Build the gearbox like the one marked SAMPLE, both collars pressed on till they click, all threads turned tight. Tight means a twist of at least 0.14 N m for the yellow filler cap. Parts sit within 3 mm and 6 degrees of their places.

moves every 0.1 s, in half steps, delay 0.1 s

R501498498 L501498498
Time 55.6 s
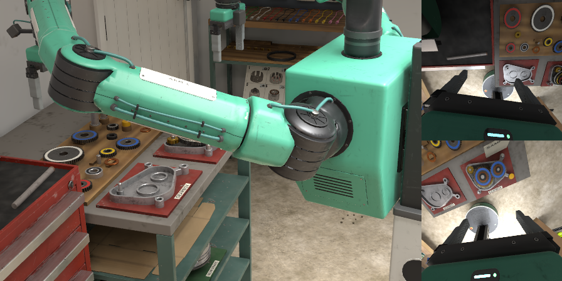C525 R504649699500600499551500586110e590609736 L407646614500600500551500586110e442606528

B500499502
B498495507
B497490514
B496486521
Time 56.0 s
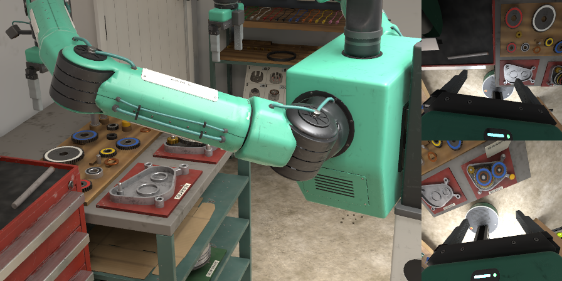C525 R503649699500600499550500587110e589609737 L407647612500600500550500587110e443606528

B494481528
B492476534
B492472541
B491468547
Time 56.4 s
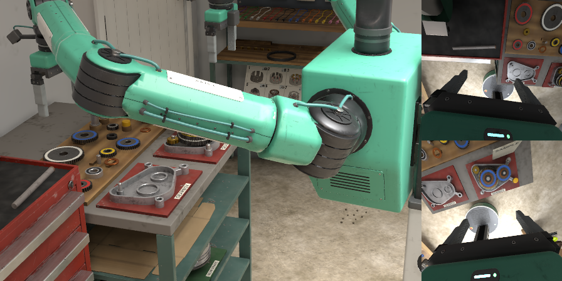C525 R500649698500600500541500591110e582609742 L412647602500600500541500591110e454606522

B490464552
B489461558
B489457563
B488454567
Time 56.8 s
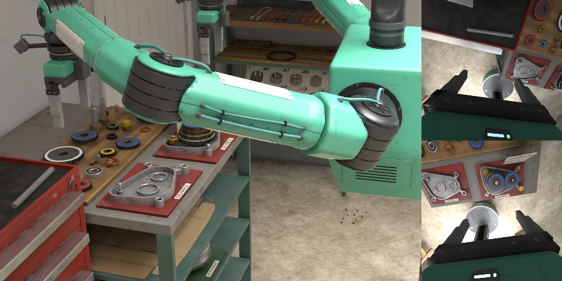C525 R493649694500600500526500597110e567609751 L423647586500600500526500597110e476606514

B487451571
B486449575
B486447578
B486445580
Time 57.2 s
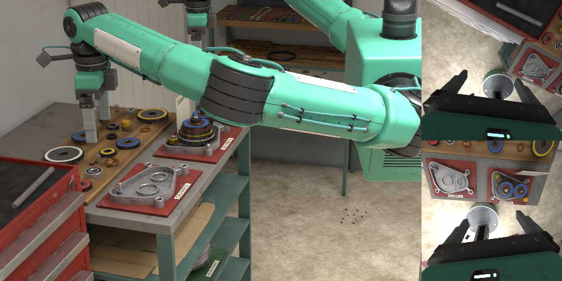C525 R485649688501600500504500600110e545609760 L441646567500600500504500600110e507606508

B486443582
B486444582
B486444582
B486443583
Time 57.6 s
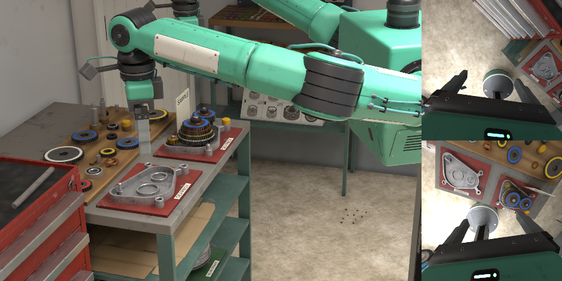C525 R479649681501600500482500598110e519609764 L462646553500600500482500598110e544606511

B486443582
B486445581
B486447578
B487448576
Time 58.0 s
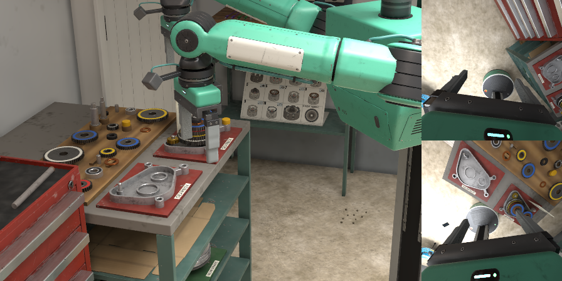C525 R473649670501600500458500591110e491609761 L489646542500600500458500591110e579606522

B487450573
B487452570
B488455565
B489459560
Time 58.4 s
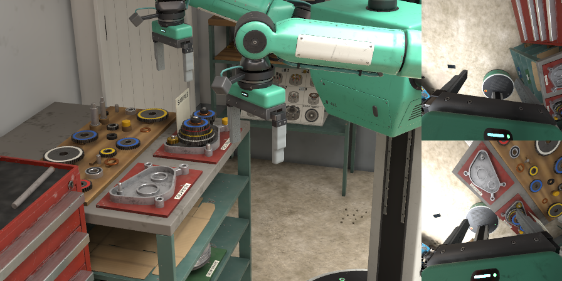C525 R471649659501600500436500577110e468609753 L518646539500600500436500577110e608606540

B490462556
B490466550
B491470545
B492474539
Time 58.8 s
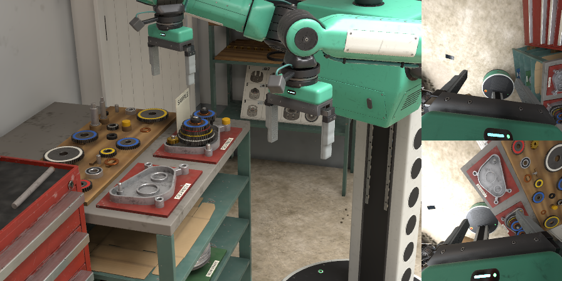C525 R471649651501600500424500565110e452609743 L538647541500600500424500565110e626606557

B494478532
B495483525
B496488518
B498492511
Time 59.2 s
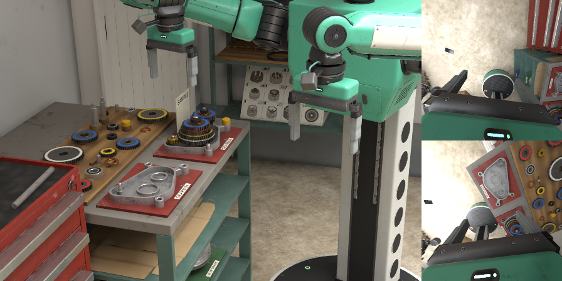C525 R471649647501600500419500558110e443609736 L548646543500600500419500558110e636606569

B499497505
hold
hold
hold
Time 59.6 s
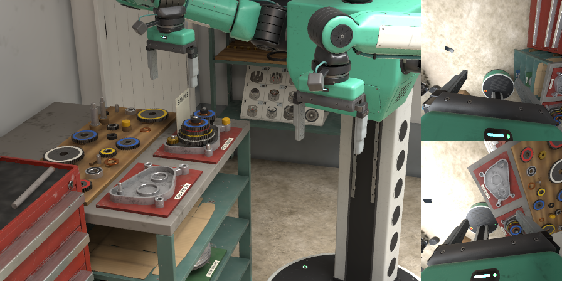C525 R472649647501600500418500557110e442609734 L550647543500600500418500557110e638606572

hold
hold
hold
R497500500500506500500
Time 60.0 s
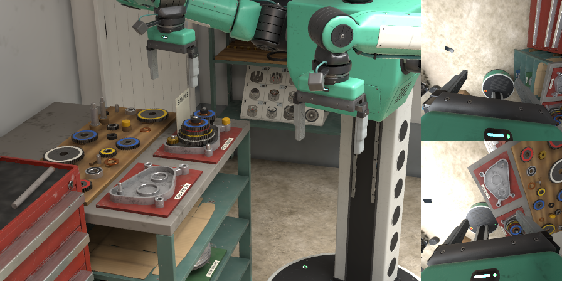C525 R472649647501600500418500557110e442609734 L550646543500600500418500557110e638606572

R491504498498516499500
R482510497498526499500
R474514495498538499500e493520502
R464518495497548498500e493526500
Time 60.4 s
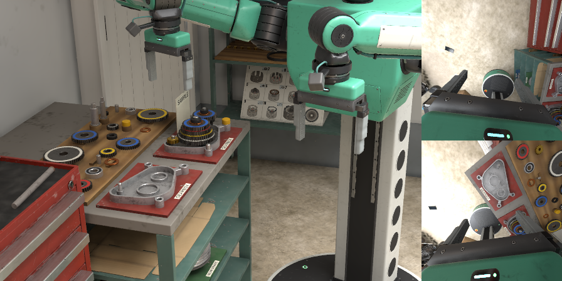C525 R469651646501600500427501569110e441610735 L550646543500600500418500557110e638606572

R456522495498556496500e492528504
R452526497498566496500e492528507
R446532499500574497500e493530510
R438536503500578497500e493532510
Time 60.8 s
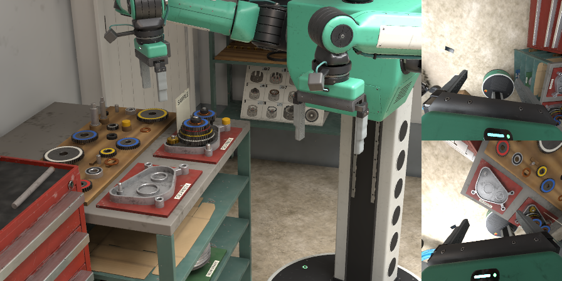C525 R460656644503600498459504591110e440616737 L550646543500600500418500557110e638606572

R434540505500584497500e493534512
R430544510501588498500e494534515
R431546516502588497500e495532514
R430548520502588497500e495534516
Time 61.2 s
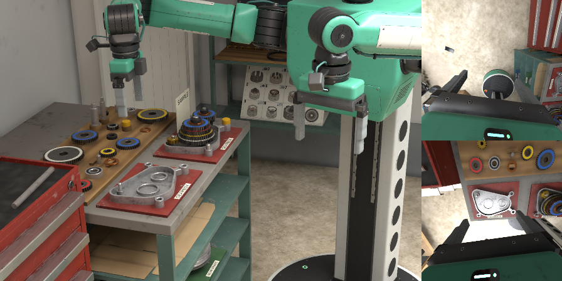C525 R443666646504600496530503595110e438623741 L550646543500600500418500557110e638606572

R429548524503586500500e496532515
R432548527504584501500e498528513
R437544530504580501500e498530516
R443542532503572502500
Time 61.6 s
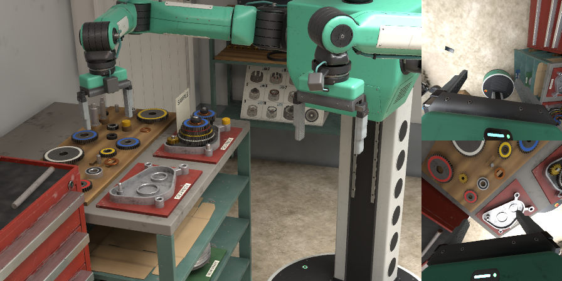C525 R429676650503600497577500564110e438630745 L550647544500600500418500557110e638606572

R452538531503564502500
R460532530503556502500
R465526526503546502500
R474520521503534502500
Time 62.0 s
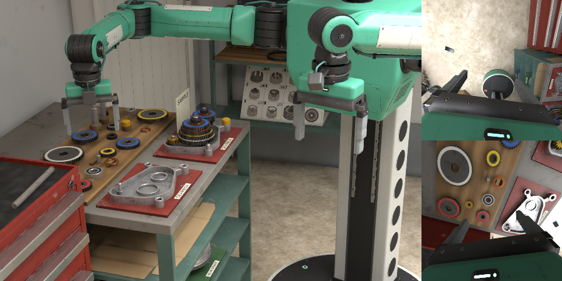C525 R416686657501600499599499514110e438634749 L550646544500600500418500557110e638605572

R484512515503524502500
R494506508502514501500
hold
R502498501
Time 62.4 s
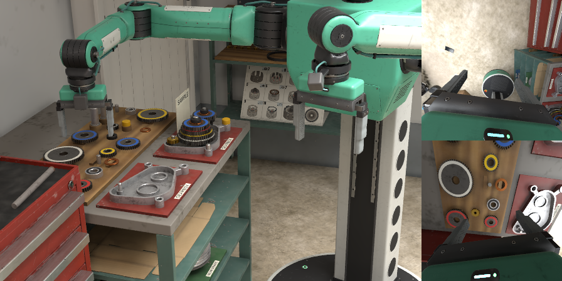C525 R413689660500600500600500498110e438636751 L550646544500600500418500557110e638605572

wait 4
R506496502
R506494502
R504494501
hold
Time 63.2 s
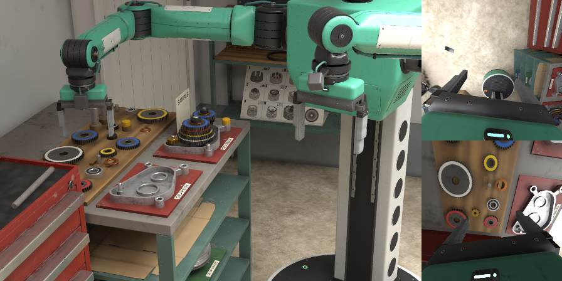C525 R413688660500600500600500498110e438636751 L550646543500600500418500557110e638605572

hold
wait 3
R504494501499500502460
R504498501499500502460
R506526499500500500460
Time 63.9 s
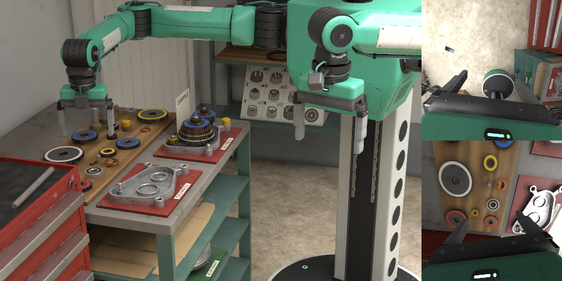C525 R413688660500600500600500498100e438635751 L550646543500600500418500557110e638605572

R507558500500500500500
R506572499
R504566501
R504550501
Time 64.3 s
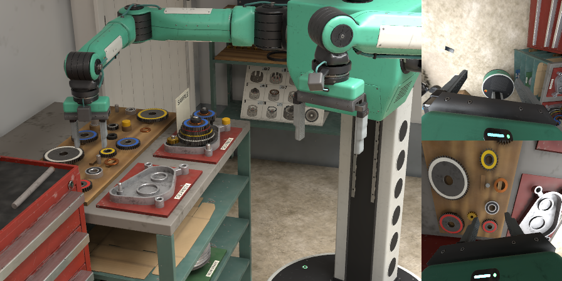C525 R414699660500600500600500498060e438639751 L550646543500600500418500557110e638605572

R504536501
R503522500
R503510500
hold
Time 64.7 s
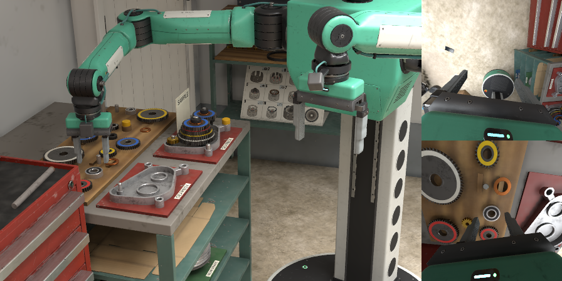C525 R415708660500600500600500498060e438642751 L550646544500600500418500557110e638605572

hold
hold
hold
R502498501
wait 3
R503508502
R503518502
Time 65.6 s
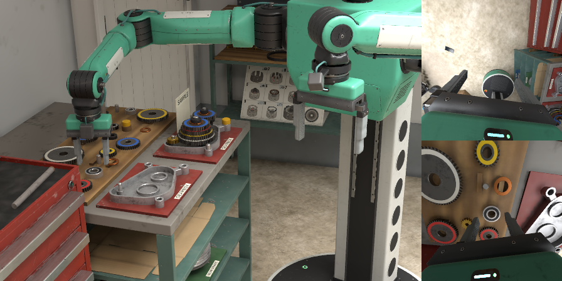C525 R415709660500600500600500498060e438642751 L550646543500600500418500557110e638605572

R502524501
R502524501
R503518500
R503510500
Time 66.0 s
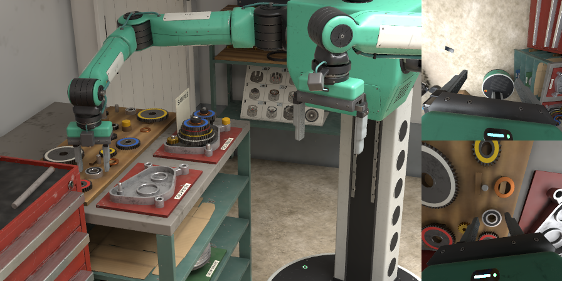C525 R414714660500600500600500498060e438643750 L550646543500600500418500557110e638605572

hold
hold
hold
R502496501500500500460
R502496501500500500460
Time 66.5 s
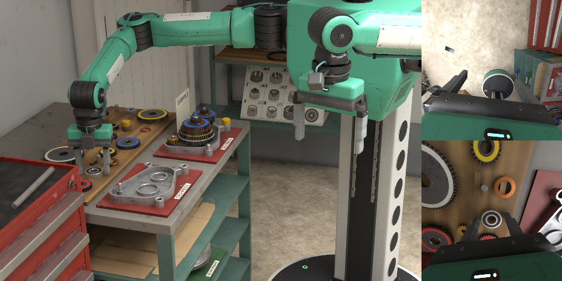C525 R414715660500600500600500498060e438644750 L550646544500600500418500557110e638605572

R503498500500500500460
R504498501500500500490
R504490501500500500490
R502474501500500500490
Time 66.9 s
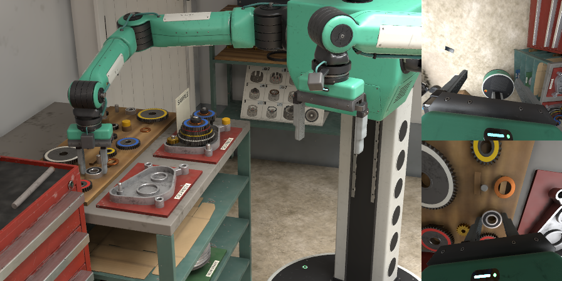C525 R415715660500600500600500498046e438644750 L550646544500600500418500557110e638605572

R517460490
R546454475
R568464459
R581480448
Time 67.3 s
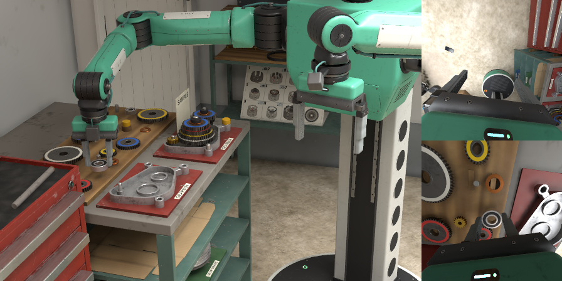C525 R421708656500600500600500498046e437642749 L550646544500600500418500557110e638605572

R587494447
R590498447e498498443
R588498449e499494442
R582500451
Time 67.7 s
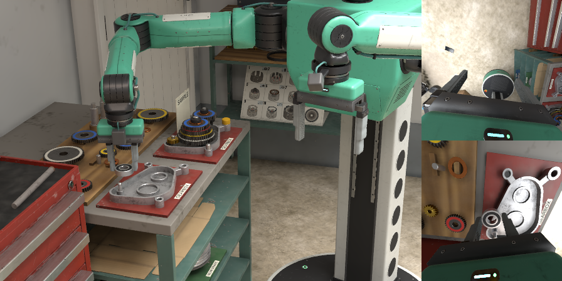C525 R439707644500600500600500498046e437642739 L550647543500600500418500557110e638605572

R568506459
R549516472
R529520484499500502500
R512516497
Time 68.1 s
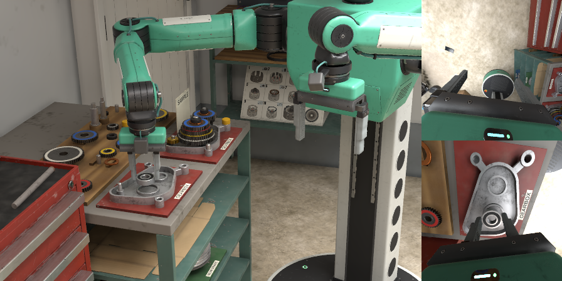C525 R452710636500600501600500498046e437643729 L550646543500600500418500557110e638606572

R504508501
hold
hold
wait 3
R499498502
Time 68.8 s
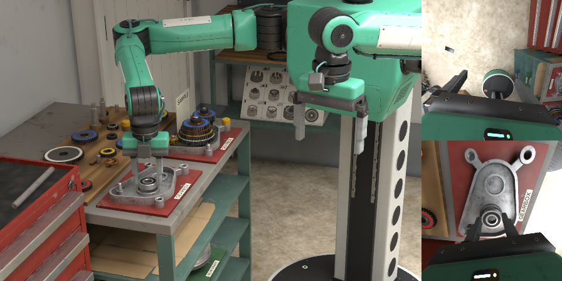C525 R453712636499600500600501498046e437644728 L550646543500600500418500557110e638606572

hold
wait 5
R502498501
R500500503
R502504504
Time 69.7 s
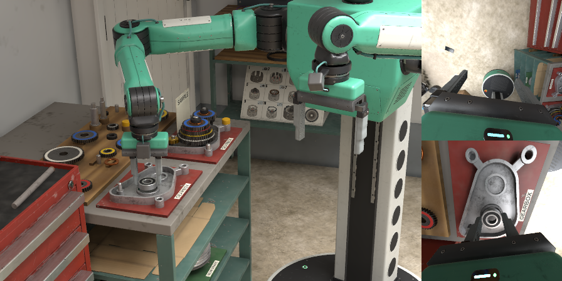C525 R453712636499600500600501498046e437644728 L550646543500600500418500557110e638606572

R503504502
R502504501
R502504501
R502504501
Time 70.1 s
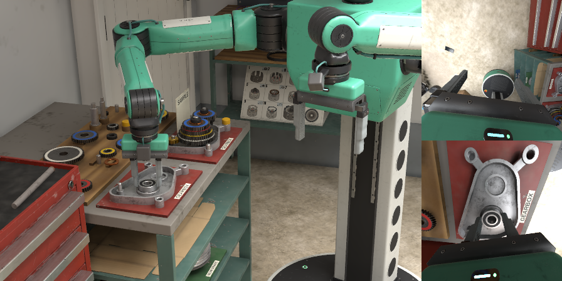C525 R453714636499600500600501498046e437645728 L550646543500600500418500557110e638606572

R502506501
R502510501
R503510502
hold
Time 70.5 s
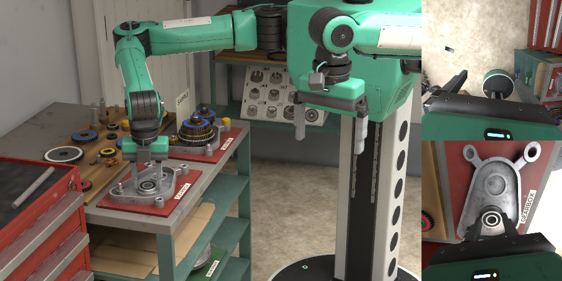C525 R453715636499600500600501498046e437645728 L550646543500600500418500557110e638606572

hold
hold
R500502503500500500510
R500502503501500498507
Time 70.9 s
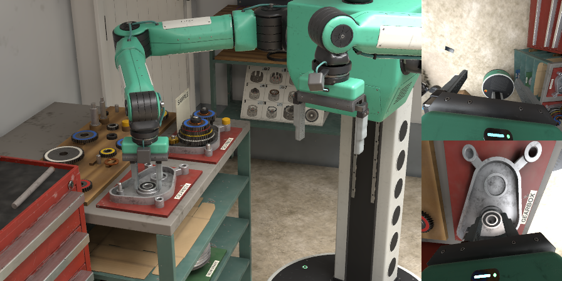C525 R453715636499600500600501498050e437645728 L550646543500600500418500557110e638606572

R503502502
hold
R503492502
R502478504
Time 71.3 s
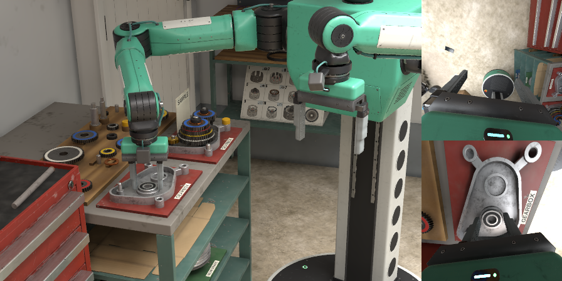C525 R453715636500600500600500498053e437645728 L550646543500600500418500557110e638606572

R498466523499500502500
R490462557
R484468585
R481482598
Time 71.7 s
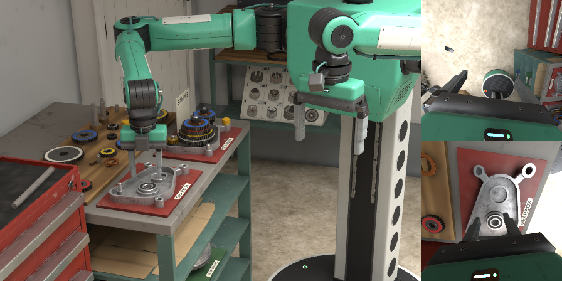C525 R452710642500600500600500498053e437643735 L550647543500600500418500557110e638606572

R482492601500500500494
R482496601
R482496601
R481494603
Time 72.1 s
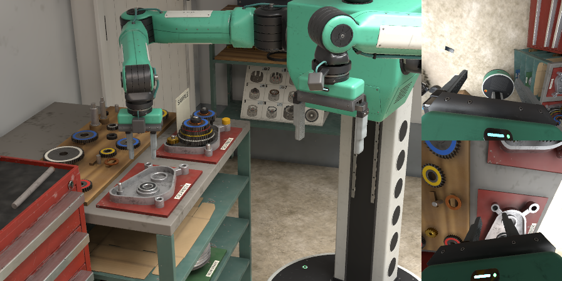C525 R447707666500600499600500498047e439642757 L550646544500600500418500557110e638606572

R481494603
R482494601
R482494601
R482494601503500500500
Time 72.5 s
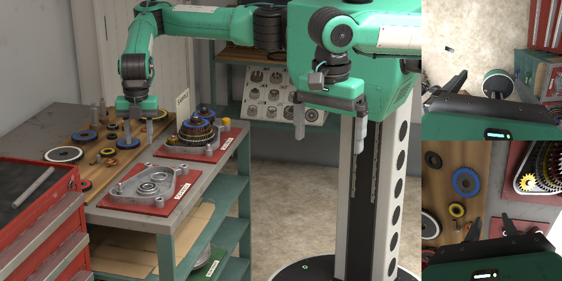C525 R442706689500600499600500498047e446642780 L550646544500600500418500557110e638606572

R482494601
R482494601
R482494601
R483494600e563502570 Le494502498
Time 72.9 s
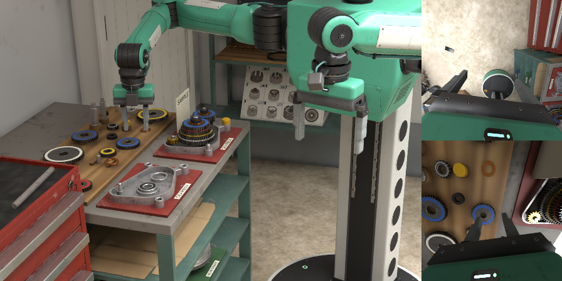C525 R438706708500600500600500498047e459641800 L550646544500600500418500557110e637606572

R482494601e565506566
R482494601e566502559
R483494602e565500554
R483492600e562500547
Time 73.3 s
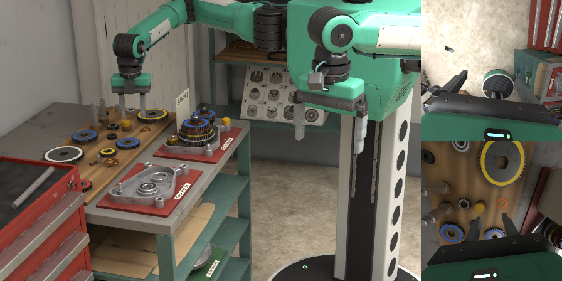C525 R432705733500600499600500498047e474641815 L550646544500600500418500557110e637606572

R483492600e560498540
R482494601e556498535
R483496600e553498530
R483498592e545498524
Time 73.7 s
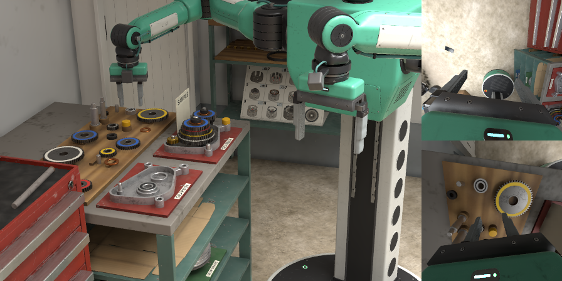C525 R429704753500600499600500498047e489641825 L550646544500600500418500557110e637606572

R486504579e534498515
R492514557503500500500e520500510
R496518535
R499514512
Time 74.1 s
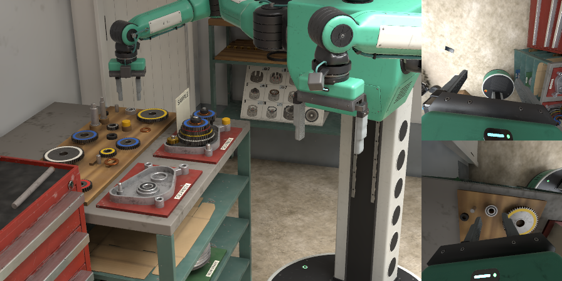C525 R425706771500600500600500498047e497640829 L550646544500600500418500557110e637606572

R500508503
hold
hold
hold
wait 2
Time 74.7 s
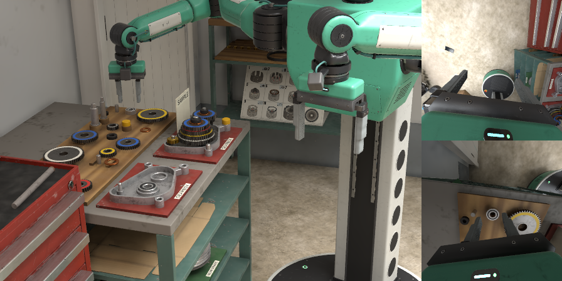C525 R425708771500600500600500498047e498640829 L550646544500600500418500557110e637606572

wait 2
R506510499
R507522498
R504528498
R503526500
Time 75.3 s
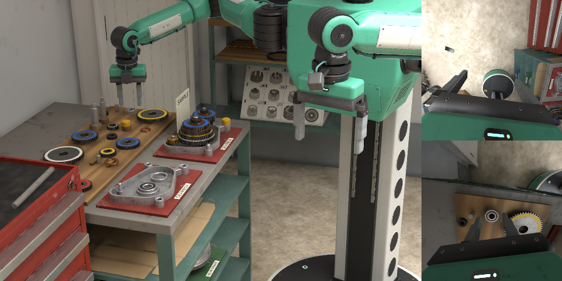C525 R425712771500600500600500498047e497640829 L550646544500600500418500557110e637606572

R503520500
R503510500
hold
hold
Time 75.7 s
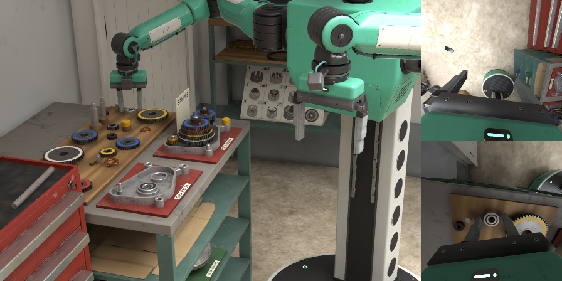C525 R425716771500600500600500498047e496640829 L550646544500600500418500557110e637606572

hold
R502498501499500502460
R502498501499500502460e499506502
R503498500500500500460e498506499
Re497504498
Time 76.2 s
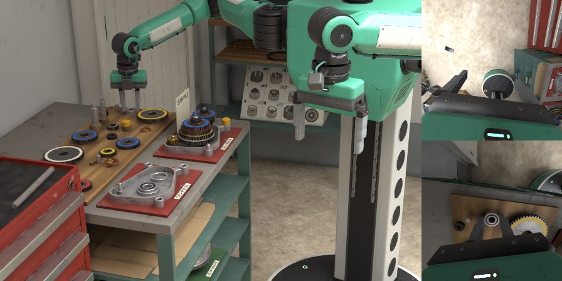C525 R425716771500600500600500498034e497641829 L550647544500600500418500557110e637606572

R503488500
R502474501
R506460485
R514448458e486500495
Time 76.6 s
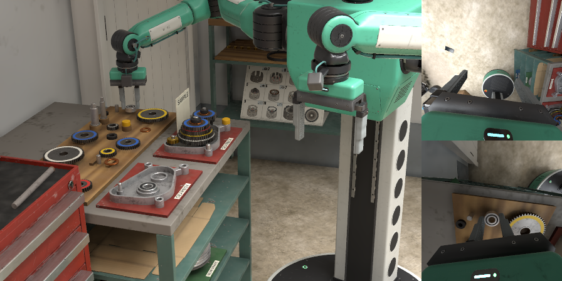C525 R425713771500600500600500498034e497641829 L550646544500600500418500557110e637606572

R522452431e471502488
R526468415e457500480
R529482404e448502473
R529490402e441502468
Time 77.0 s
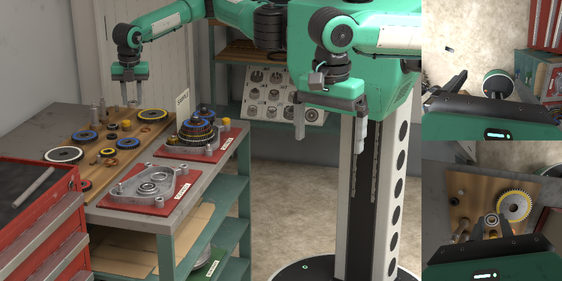C525 R429705757500600500600500499034e492640827 L550646544500600500418500557110e637606572

R529494402e436502459
R530496403e434500458
R530498403497500500500e433500450
R529500402e430502443
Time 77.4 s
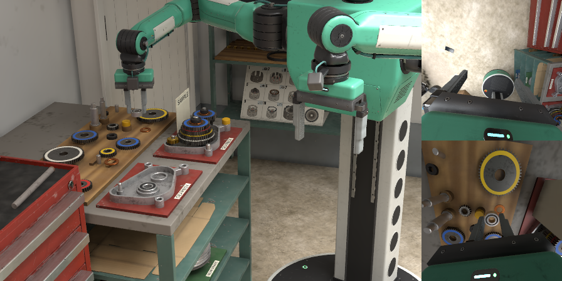C525 R436704733500600500600500498034e478641819 L550646544500600500418500557110e637606572

R529500402
R529500402
R530500403
R530502403
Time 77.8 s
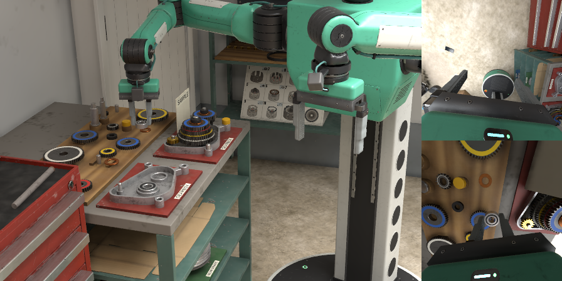C525 R442704711500600500600500498034e463641805 L550646544500600500418500557110e637606572

R530502403
R529502402
R529500402
R530500403e451498398
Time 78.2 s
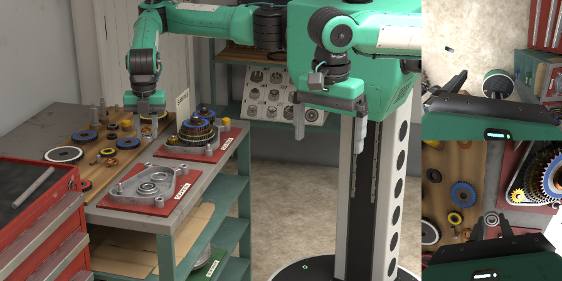C525 R448705690500600500600500498034e449641786 L550646544500600500418500557110e637606572

R530502403e457496393
R527502403e465496394
R528502406e473502395
R529504412
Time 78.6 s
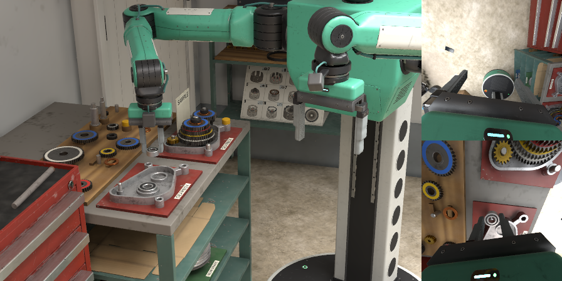C525 R454706668500600501600500498034e440641763 L550647543500600500418500557110e638606572

R524512428
R516518449
R510518473
R506516489
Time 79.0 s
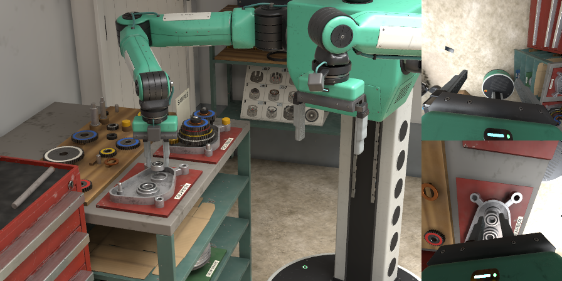C525 R458709654500600501600500498034e437643745 L550647543500600500418500557110e638606572

R501508498
R502502501
hold
hold
hold
